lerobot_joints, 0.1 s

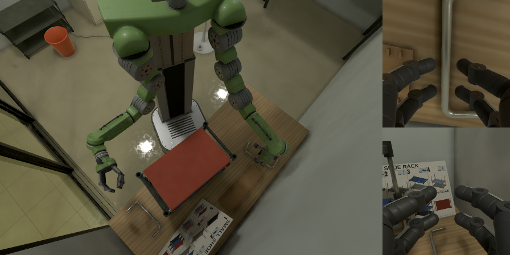R joints 67 -15 31 85 113 -88 37, 465 -485 280, 99 12 0, 12 -99 0, 20, tips 18 -18 147, 18 18 147, -18 18 147, -18 -18 147. L joints 12 24 18 51 38 -114 -31, 584 302 51, 0 0 -100, -55 84 0, 22, tips 19 19 146, 18 -19 147, -18 -19 147, -18 19 147. Torso joints 711. Base. Camera 663 -226 1303, -31 16 -94, 38 92 3
{"right_j1.pos": 67.0, "right_j2.pos": -14.8, "right_j3.pos": 30.6, "right_j4.pos": 84.6, "right_j5.pos": 112.6, "right_j6.pos": -87.9, "right_j7.pos": 36.6, "right_grip.pos": 16, "right_thumb_x.pos": 18.4, "right_thumb_y.pos": -18.0, "right_thumb_z.pos": 146.6, "right_index_x.pos": 18.4, "right_index_y.pos": 17.8, "right_index_z.pos": 146.5, "right_middle_x.pos": -18.4, "right_middle_y.pos": 17.6, "right_middle_z.pos": 146.5, "right_ring_x.pos": -18.4, "right_ring_y.pos": -17.6, "right_ring_z.pos": 146.6, "left_j1.pos": 11.7, "left_j2.pos": 24.1, "left_j3.pos": 17.8, "left_j4.pos": 51.2, "left_j5.pos": 37.7, "left_j6.pos": -114.1, "left_j7.pos": -30.9, "left_grip.pos": 18, "left_thumb_x.pos": 18.7, "left_thumb_y.pos": 18.9, "left_thumb_z.pos": 146.3, "left_index_x.pos": 18.4, "left_index_y.pos": -19.3, "left_index_z.pos": 146.7, "left_middle_x.pos": -18.4, "left_middle_y.pos": -18.7, "left_middle_z.pos": 147.0, "left_ring_x.pos": -18.4, "left_ring_y.pos": 18.9, "left_ring_z.pos": 146.6, "t1.pos": 710.6, "forward.pos": 0.0, "left.pos": 0.0, "turn_left.pos": 0.0}

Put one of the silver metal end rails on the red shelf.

{"right_j1.pos": 67.0, "right_j2.pos": -14.8, "right_j3.pos": 30.6, "right_j4.pos": 84.6, "right_j5.pos": 112.6, "right_j6.pos": -87.9, "right_j7.pos": 36.6, "right_grip.pos": 16, "right_thumb_x.pos": 18.4, "right_thumb_y.pos": -18.1, "right_thumb_z.pos": 147.0, "right_index_x.pos": 18.4, "right_index_y.pos": 18.2, "right_index_z.pos": 146.6, "right_middle_x.pos": -18.4, "right_middle_y.pos": 18.0, "right_middle_z.pos": 146.6, "right_ring_x.pos": -18.4, "right_ring_y.pos": -18.0, "right_ring_z.pos": 146.7, "left_j1.pos": 11.7, "left_j2.pos": 23.9, "left_j3.pos": 18.1, "left_j4.pos": 51.4, "left_j5.pos": 38.0, "left_j6.pos": -114.6, "left_j7.pos": -30.6, "left_grip.pos": 18, "left_thumb_x.pos": 18.7, "left_thumb_y.pos": 19.1, "left_thumb_z.pos": 146.3, "left_index_x.pos": 18.4, "left_index_y.pos": -18.5, "left_index_z.pos": 146.2, "left_middle_x.pos": -18.4, "left_middle_y.pos": -18.6, "left_middle_z.pos": 147.1, "left_ring_x.pos": -18.4, "left_ring_y.pos": 19.4, "left_ring_z.pos": 146.6, "t1.pos": 710.6, "forward.pos": -0.1, "left.pos": 0.0, "turn_left.pos": 0.0}
